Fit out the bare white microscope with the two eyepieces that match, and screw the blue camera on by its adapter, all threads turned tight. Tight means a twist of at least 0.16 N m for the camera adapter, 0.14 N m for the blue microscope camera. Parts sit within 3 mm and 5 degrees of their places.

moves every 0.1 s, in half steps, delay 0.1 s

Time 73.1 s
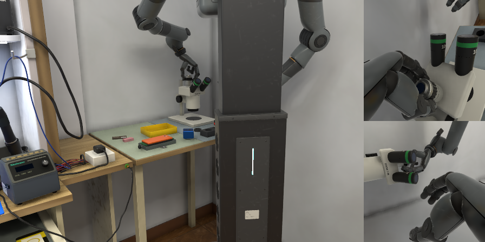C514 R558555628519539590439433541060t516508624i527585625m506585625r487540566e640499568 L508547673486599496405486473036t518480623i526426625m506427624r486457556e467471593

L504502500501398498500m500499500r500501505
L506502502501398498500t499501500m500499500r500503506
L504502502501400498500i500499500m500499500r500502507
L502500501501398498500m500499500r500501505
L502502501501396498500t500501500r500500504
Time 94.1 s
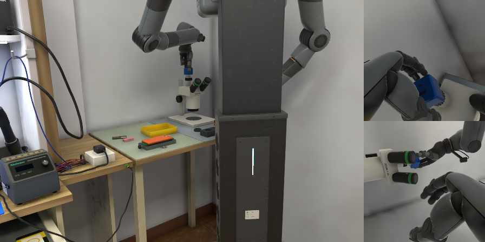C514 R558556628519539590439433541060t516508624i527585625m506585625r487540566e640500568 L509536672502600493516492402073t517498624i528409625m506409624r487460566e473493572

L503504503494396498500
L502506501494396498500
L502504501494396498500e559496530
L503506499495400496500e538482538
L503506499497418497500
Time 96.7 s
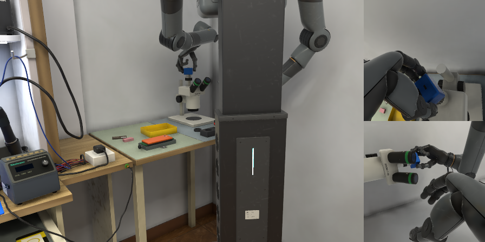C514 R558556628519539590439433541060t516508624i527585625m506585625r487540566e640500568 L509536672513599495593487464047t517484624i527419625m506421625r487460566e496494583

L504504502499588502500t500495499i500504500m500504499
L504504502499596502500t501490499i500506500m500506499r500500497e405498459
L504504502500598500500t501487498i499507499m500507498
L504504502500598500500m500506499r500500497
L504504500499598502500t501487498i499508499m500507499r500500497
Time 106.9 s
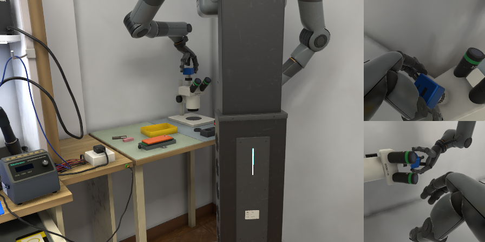C514 R558556628519539590439433541060t516508624i527585625m506585625r487540566e640500568 L508536673490599490433486427073t517498624i528409625m506408625r487460566e463479582

L502502501501392498500
L502504501501392498500
L502504501500392500500e537532490
L502506501497392501500
L501504503498392499500
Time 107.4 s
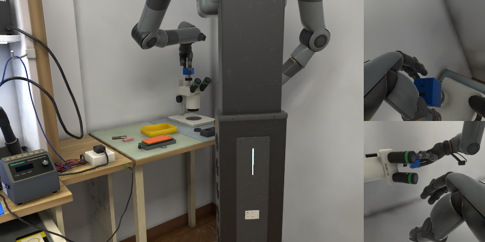C514 R558556628519539590439433541060t516508624i527585625m506585625r487540566e640500568 L509536672506599488534487407073t517498624i528409625m506408625r487460566e477492578

L502504501498396499500
L503504499499414502500
L503504499499438502500e526498511
L503504499497466501500
L503504499
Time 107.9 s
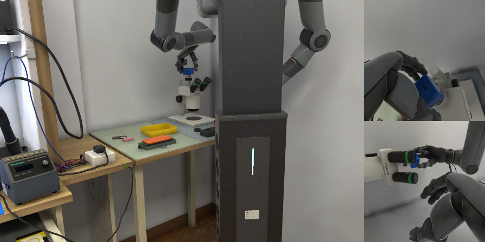C514 R558556628519539590439433541060t516508624i527585625m506585625r487540566e640499568 L509536673513599495589486456073t517498624i528409625m506408625r487460566e491493583

hold
hold
Lt500498500i500503500m500503500
Lt500495500i499505500m500505500
L503504503500502500500i499505500
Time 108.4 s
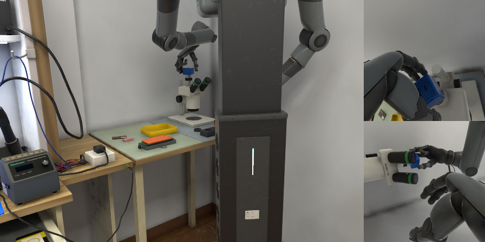C514 R558556628519539590439433541060t516508624i527585625m506585625r487540566e640499568 L509536672513599494589486457072t517498624i528410625m506409625r487460566e492493583

L503504503500504500500t500496500i499505500m500505500
L502502501t500496500i499505500m500505500
L502502501500502500500t500496500i499505500m500505500
Lt500496500i500505500m500505500
L504504500500502500500t500496500i500505500m500505500
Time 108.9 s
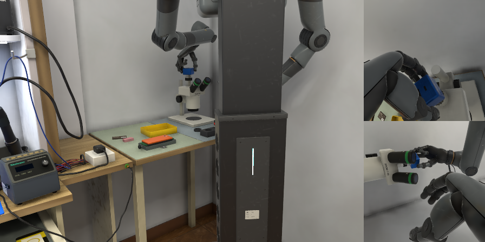C514 R558556628519539590439433541060t516508624i527585625m506585625r487540566e640499568 L508536673512599494588486455056t517491624i527419625m506418625r487460566e491493583

L504504500500504500500t500496500i500505500m500505500
L504504502499506502500t500496500i500501500m500506500
L504504502497516501500t500496500m500506500
L504504500498530499500t500496500i500499500m500501500
L506504501500554500500t500499500i500501500m500502499
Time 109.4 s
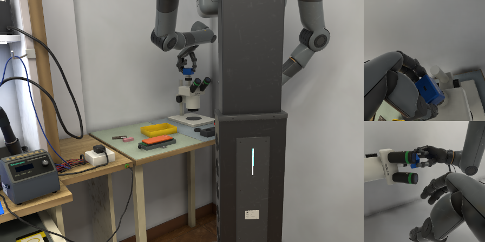C514 R558556628519539590439433541060t516508624i527585625m506585625r487540566e640499568 L508536673511599492584486447047t517486624i526421625m506424625r487460566e488493582

L506504501500576500500t500494499i500504499m500504498r500500499
L504504500499588502500t500489498i499507499m500507498r500500497e410488466
L506504501499596502500t500488498i499508499m500508498
L506504501500598500500t500488498m500509498r500500497
L504504500500600500500r500500497
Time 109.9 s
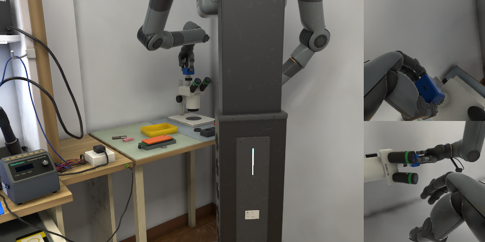C514 R558556628519539590439433541060t516508624i527585625m506585625r487540566e640500568 L509537673504599487534486407044t517484623i526422624m506424624r487460564e475491578

L505504498499600502500r500500497
L504504500497598501500r500500497
L503506499497598501500
L503506499497600501500r500499497
L501506498497600501500
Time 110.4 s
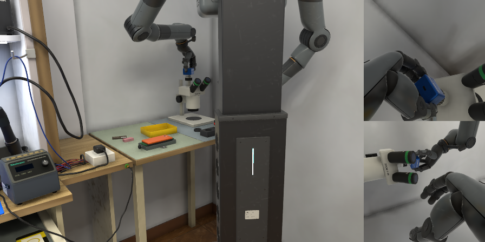C514 R558556628519539590439433541060t516508624i527585625m506585625r487540566e640500568 L509536673492599489446486417044t517484623i526423624m506425624r487460560e463481581

L501506498497598501500
L500506500497598501500m500507499r500499499
L500506500497600501500
L500506500497600503500
L497508501497596503500
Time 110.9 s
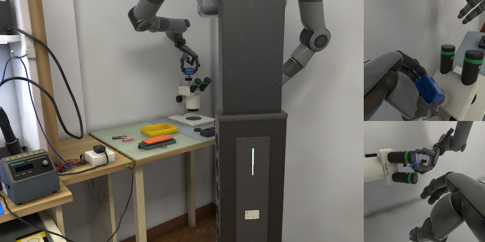C514 R558555628519539590439433541060t516508624i527585625m506585625r487540566e640500568 L509536672487599500401487493044t518485623i526423624m506425625r487458557e468471593

L499506502498580504500
L499506502498558504500
L498506504498532504500
hold
hold
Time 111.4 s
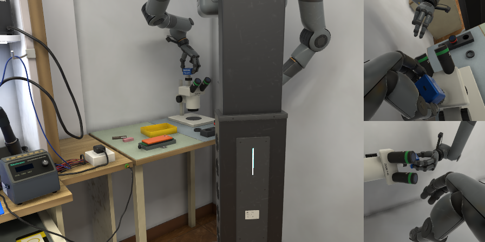C514 R558555628519539590439433541060t516508624i527585625m506585625r487540566e640500568 L509536672489599507416487552044t518485623i526423624m506425625r487458557e480466603

L500506504499498502500t499490499i500505500m500505499r500499500
L500506504499496502500t500497500i500502500m500502500
Lt500501500i500499500m500499500r500501500
L500506504499496502500t500501500i500499500m500499500r500501500
L500506504499492502500t500502500i500498500m500499500
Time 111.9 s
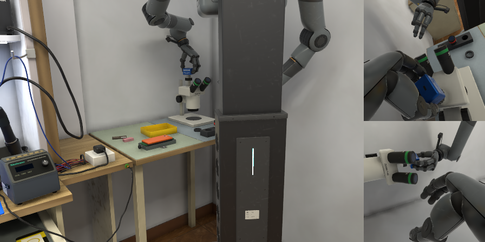C514 R558555628519539590439433541060t516508624i527585625m506585625r487540566e640500568 L509536672489599507416487552047t518486623i526421624m506424625r487458557e480466603

L501504503499484502500t500503500i500498500m500498500
L502504501501468503500t500506500i500495500m500493500r500500502
L500502500500446500500t499510500i501490500m500486499r500501505
L502502501501422498500t499509500i501490500m500487499r500502506
L502502501501406498500m500493500r500501506
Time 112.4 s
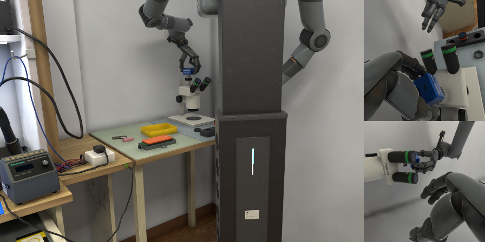C514 R558556629519539590439433542060t516508624i527585625m506585625r487540566e640500568 L509537673487599504406486530060t518492623i527415625m506415625r487459559e475468600

L504502500501398498500i500498500r500500505
L504500502501394498500
L504500502501394498500
L504502502501394498500
L504504502501394498500
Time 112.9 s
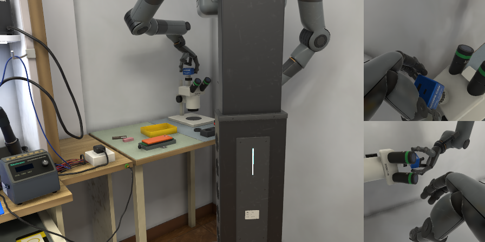C514 R558556628519539590439433541060t516508624i527585625m506585625r487540566e640500568 L509536673490599491426486434073t517498623i528409625m506408625r487460566e462478583

L504502502501394498500
L504502502500394500500e511536465
L502504501500394500500
L502504501500394500500
L502504501500394500500
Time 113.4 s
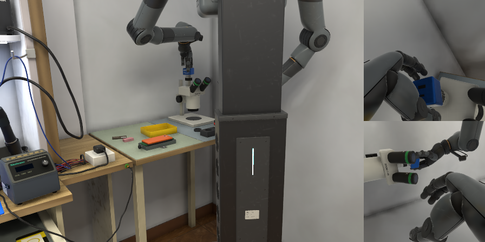C514 R558556628519539590439433541060t516508624i527585625m506585625r487540566e640500568 L509536673501599486503486401073t517498623i528409625m506408625r487460566e468487578

L502504501498394499500e551522507
L500506500498396499500
L500504500499414502500
L503504499499438502500
L504504500497468501500
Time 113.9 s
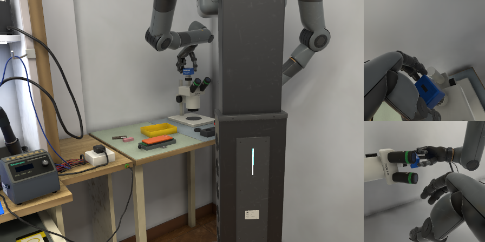C514 R558556628519539590439433541060t516508624i527585625m506585625r487540566e640500568 L509536673512599493581486443073t517498623i528409625m506408625r487460566e486493582

L503504499497490501500
hold
hold
hold
hold
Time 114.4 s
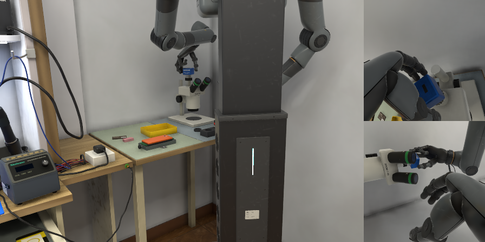C514 R558556628519539590439433541060t516508624i527585625m506585625r487540566e640500568 L509536672512599494588486455073t517498623i528409625m506408625r487460566e490492584

Lt500494500i499506500m500505500
hold
L504504502500502500500t500494500i499506500m500505500
Lt500495500i499505500m500505500
L502504501500502500500t500495500i499505500m500505500
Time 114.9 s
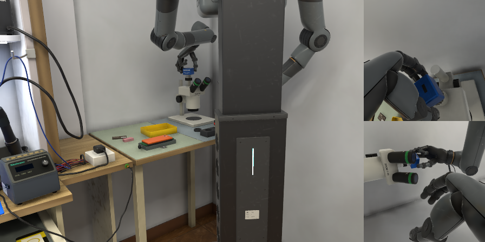C514 R558556628519539590439433541060t516508624i527585625m506585625r487540566e640500568 L509537672512599494588486454061t517492623i527416625m506413625r487460566e490492584

L502502501500502500500t500495500i500505500m500505500
L504502502500504500500t500496500i500505500m500505500
Lt500496500i500505500m500505500
L504504502500504500500t500496500i500501500m500505500
L504504502500506500500t500496500m500505500
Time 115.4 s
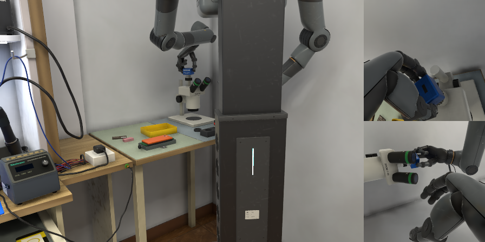C514 R558556628519539590439433541060t516508624i527585625m506585625r487540566e640500568 L508536672512599494587487452047t517485623i526422625m506422625r487460566e489493583

L504504500500516500500t500501500i500499500m500505500
L504504500499530502500t500497500i500502500m500501499
L504504502497554501500t500492499i500505499m500503498r500500498e432494475
L506504502498574499500t500487498i499508499m500505498r500500497
L506504502500588500500m500506499r500500497
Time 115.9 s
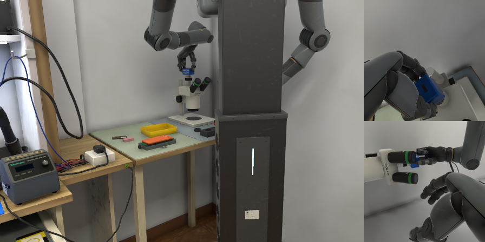C514 R558556628519539590439433541060t516508624i527585625m506585625r487540566e640500568 L509537673509599490568486428045t517484623i526422624m506424624r487460565e484492582

L506504501499596502500t501487498i499508499m500507499r500500497
L506504501499598502500r500500497
L504504500500598500500r500500497e422460484
L504506500500598500500
L504506500497598501500m500506499r500499497
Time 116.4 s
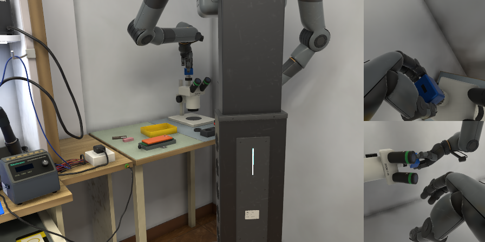C514 R558556628519539590439433541060t516508624i527585625m506585625r487540566e640500568 L509536673498599487486487402044t516484623i526422624m506424624r487460560e467486578

L503506499497598501500
L503508499497598501500
L503508499497596501500r500499498
L503508499497598501500
L500508500497598501500
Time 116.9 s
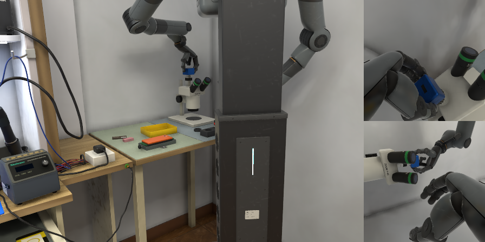C514 R558555628519539590439433541060t516508624i527585625m506585625r487540566e640500568 L509536673488599494414486450044t517484623i526423624m506424624r487458557e462474586

L500508500497598503500
L500508500498600504500
L499508502497596503500
L499508502497578503500
L499508502498556504500
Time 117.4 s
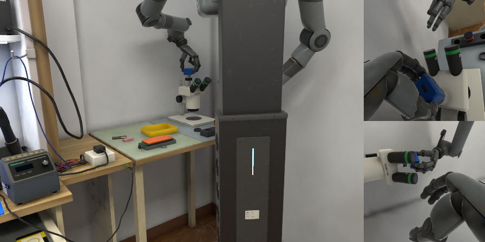C514 R558555628519539590439432541060t516508624i527585625m506585625r487540566e640500568 L509536672488599506409487540044t518484623i526422624m506425624r487458556e477466601

L499506502499532502500
hold
hold
hold
L500508504498498504500t500493500i500504500m500503500
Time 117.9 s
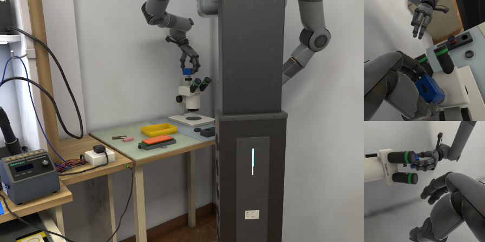C514 R558555628519539590439433541060t516508624i527585625m506585625r487540566e640500568 L509536672490599508416487553044t518484623i526422624m506425624r487458556e480465603

Lt501500500i500501500m500501500
L501508503499496502500t500501500i500499500m500499500
L501508503499494502500t500502500i500498500m500498500
L499506502499492502500i500498500m500498500
L501502503499486502500t500503500i500497500m500497500
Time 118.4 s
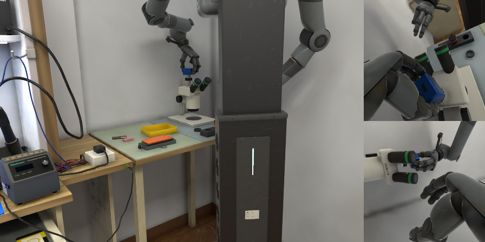C514 R558556628519539590439433541060t516508624i527585625m506585625r487540566e640500568 L509537672489599507415487551048t518486623i527420624m506422625r487458556e480466603

L502502501499468502500t499508500i501492500m500490500r500501504
R503502499 L503502499500446500500t499511500i501488500m500484499r500501505
L503502499501424498500i501492500m500489500r500500506
L502502501501406498500m500496500r500501506
L502502501501398498500r500501505
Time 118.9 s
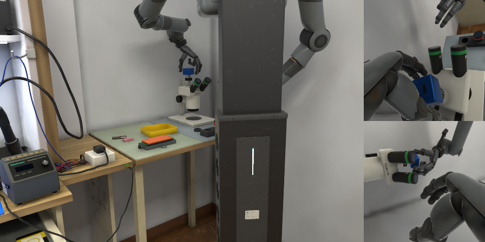C514 R558556628519539590439433541060t516508624i527585625m506585625r487540566e640500568 L509537673486599501401486506072t517497624i528409624m506407624r487459562e472469597

L504502502501394498500
L506502502501394498500
L506502501501394498500
L504502500501394498500
L504502502501394498500
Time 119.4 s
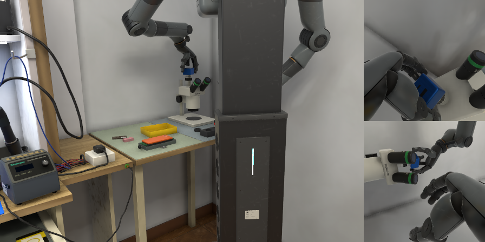C514 R558556628519539590439433541060t516508624i527585625m506585625r487540566e640500568 L509537673492599489440486421073t517498623i528409624m506408625r487460566e461477583

L502504501500394500500e510536467
L501504503500394500500
L501504503500394500500
L502504501498394499500
L502504501498394499500e550524506
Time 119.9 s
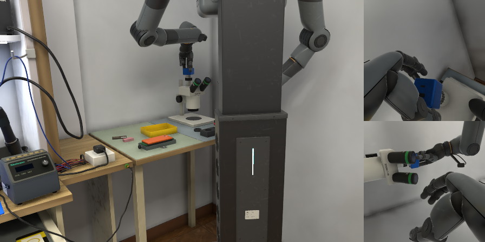C514 R558556628519539590439433541060t516508624i527585625m506585625r487540566e640500568 L509536673507599488540486410073t517498623i528409624m506408625r487460566e474489579

L502504501500396500500
L500504500499414502500
L503506499497438501500
L503506499497466501500
hold
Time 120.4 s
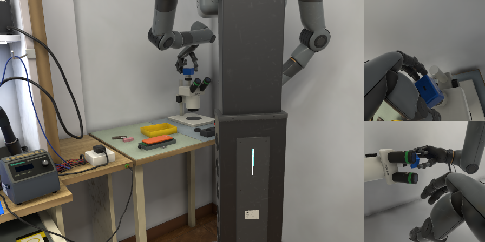C514 R558556628519539590439433542060t516508624i527585625m506585625r487540566e640500568 L509537673513599494587486453073t517498624i528409624m506408625r487460566e487492584

hold
hold
hold
Lt500497500i500504500m500503500
L504502502500502500500t500495500i499506500m500505500
Lt500495500i499506500m500505500
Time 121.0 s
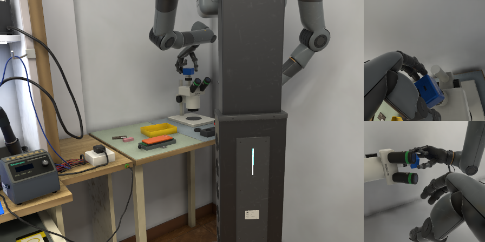C514 R558556628519539590439433541060t516508624i527585625m506585625r487540566e640500568 L509537672512599494588486455072t517498624i528410624m506409625r487460566e489492584

L502504501500502500500t500495500i499506500m500505500
Lt500495500i499506500m500505500
L504504502500504500500t500495500i499506500m500505500
Lt500495500i500505500m500505500
Lt500496500i500505500m500505500
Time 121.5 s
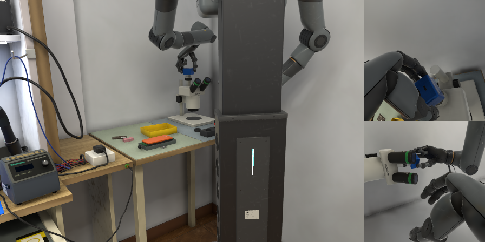C514 R558556628519539590439433541060t516508624i527585625m506585625r487540566e640500568 L509537672512599494587486453055t517490624i527420624m506417625r487460566e488492584

L502502501498502499500t500496500i500500501m500505500
L504502502498506499500t500496500i500499500m500505500
L504502500499518502500t500496500m500505500
L504504500499532502500t500497500i500503500m500502500e448498480
L504504502500552500500t500489498i499508499m500505498r500500498
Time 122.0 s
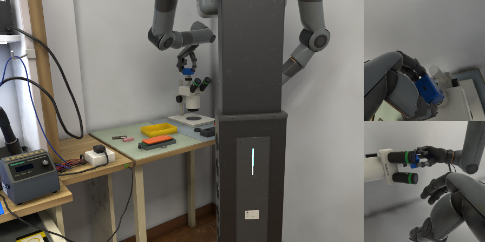C514 R558556628519539590439433541060t516508624i527585625m506585625r487540566e640500568 L509537673512599493584486447047t517485624i527420625m506423625r487460566e487492584

L504504502500574500500t501480496i499513498m500510497r500500497
L506504501499590502500t502477495i499513498m500511497r500500497
L506504501499596502500t502476495i499514498m500512497r500500497e411472468
L506504501500600500500r500500497
L504504500498600499500r500500497
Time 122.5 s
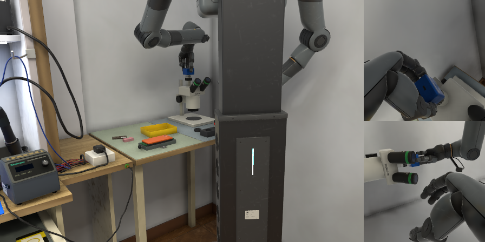C514 R558555628519539590439433541060t516508624i527585625m506585625r487540566e640500568 L509537673504599487531487406043t517483623i526423625m506424624r487460563e472488579

L504506500497600501500r500500497
L504506500499600502500
L503506499499600502500r500499498
L503508499497600501500
L503508499497600501500
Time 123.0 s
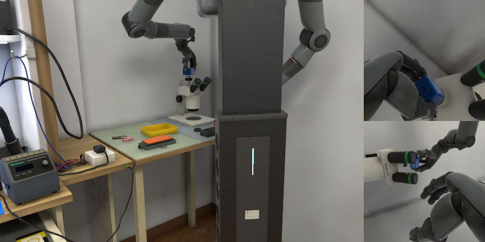C514 R558555628519539590439433541060t516508624i527585625m506585625r487540566e640500568 L509536673490599490435486425043t517483623i526423625m506425624r487459558e461475584

L500508500497602501500i499513498r500499499
L500508500497602501500
L500508500497600503500
L499508502497600503500
L499508502497598503500
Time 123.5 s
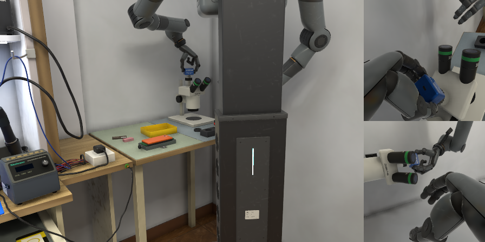C514 R558555628519539590439433541060t516508624i527585625m506585625r487540566e640500568 L509536672487599502401487507043t518484623i526423625m506425624r487458557e471467598

L499508502498574504500
L499508502498546504500
L498508499498524504500t494476495i499515498m500508498r500499499
Lt490476495i499514498
L496508498499506502500t488476494
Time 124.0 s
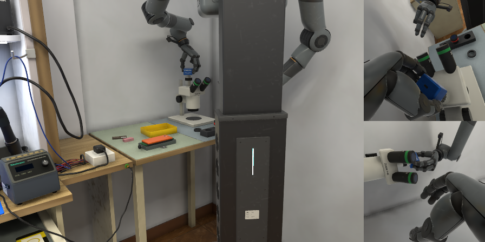C514 R558556628519539590439432541060t516508624i527585625m506585625r487540566e640500568 L510536673489599507415487550043t526484624i526421625m506428624r486458557e479465603

L496508498
Lt487476494i499515498
Lt494482497i499511499m500506498
Lt496494500i500504500m500502500
L496508498498504504500t500501500i500499500m500499500
Lt500501500i500499500m500499500
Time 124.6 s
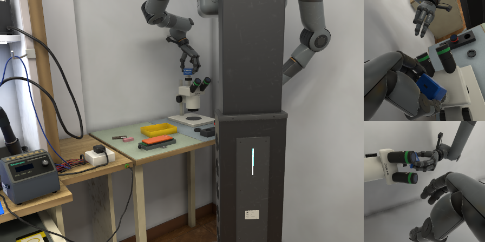C514 R558555628519539590439433541060t516508624i527585625m506585625r487540566e640500568 L510536673490599508415487550045t526484624i527419625m506427625r486457556e479465603

Lt500502500i500499500m500498500
L498506499499500502500t500502500i500499500m500498500
L498500499t499505500i500496500m500493500r500501502
L501478498t495510500i501490500m500485500r500501505
L502456496t494512500i501486500m500484500r500501505
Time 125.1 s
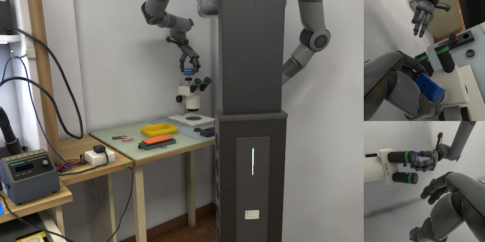C514 R558556628519539590439433541060t516508624i527585625m506585625r487540566e640500568 L509536673489599507415486551055t525488624i527414625m506420625r487458557e478465603

L496448483502488494500t494508500i501492500m500490500r500501505
L488456467507472488500t496504500i500500499m500497500r500501505
L480470450514456482500i500505500r500501504
L477482438517444477500r500501503
L477488433518440473500t499500500e383504358
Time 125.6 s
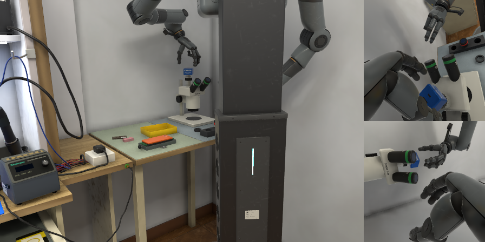C514 R558556629518539590439433541060t516508624i527585625m506585625r487540566e640500568 L507525667494599512406490533075t518499624i528406624m506407625r487459565e461466592

L479488437518438473500
L483490438518438473500
L484492436516438474500
L486492437515440476500
L489494441515444476500e473480360
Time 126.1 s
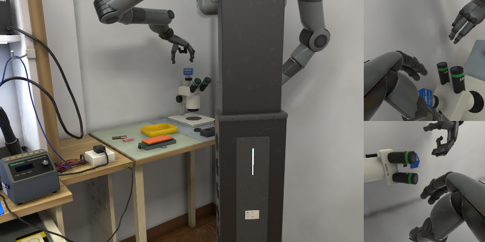C514 R558556628518539590439433541060t516508624i527585625m506585625r487540566e640500568 L500521650505596529404512477074t517499624i528408625m506407625r487460566e439464556

L494496449513454480500e493500375
L497498462511466485500e505508398
L503502482506480492500e502494440
L506506496
hold
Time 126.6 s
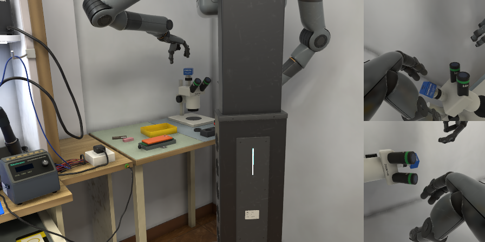C514 R558555628519539590439433541060t516508624i527585625m506585625r487540566e640500568 L497518638507591542422530446074t517499624i528408625m506407625r487460566e440470529

hold
hold
hold
L510504498
L510504498
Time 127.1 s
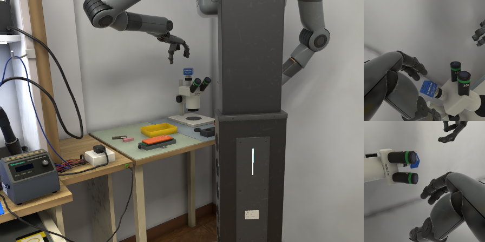C514 R558556628519539590439433541060t516508624i527585625m506585625r487540566e640500568 L497518639506591542422530445074t517499624i528408625m506407625r487460566e440470529

L508504497
hold
hold
hold
hold
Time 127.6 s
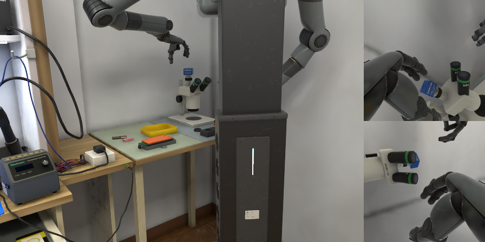C514 R558556628519539590439433541060t516508624i527585625m506585625r487540566e640500568 L496518639506591542422530445074t517499624i528408625m506407625r487460566e440469529

hold
hold
hold
hold
hold
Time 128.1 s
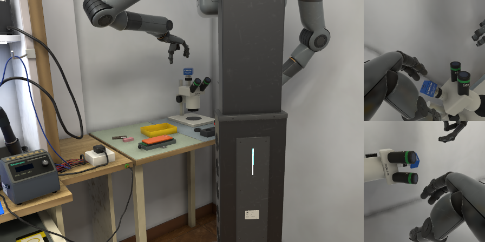C514 R558556628519539590439433541060t516508624i527585625m506585625r487540566e640500568 L496518639506591542422530445074t517499624i528408625m506407625r487460566e440469529

hold
hold
hold
hold
hold
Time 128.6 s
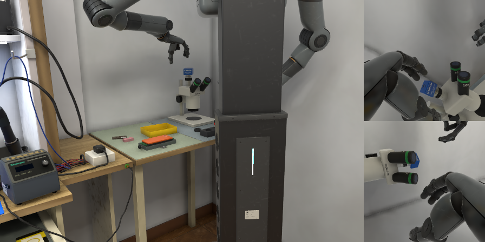C514 R558556628519539590439433541060t516508624i527585625m506585625r487540566e640500568 L496518639506591542422530445074t517499624i528408625m506407625r487460566e440469529

done
